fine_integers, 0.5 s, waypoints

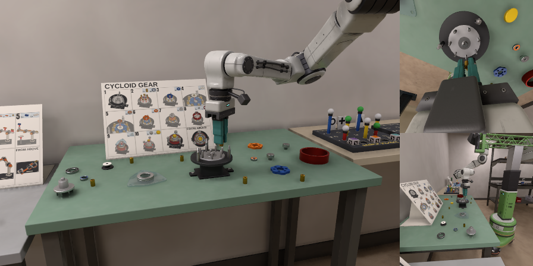R 563 282 121, 0 0 -100, 66 -75 0, 12. Base. Camera -263 546 389, 93 -23 -28, -24 -97 -1
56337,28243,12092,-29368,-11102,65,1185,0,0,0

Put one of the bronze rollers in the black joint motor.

56440,28323,10859,-29368,-11094,53,43,6,-8,1
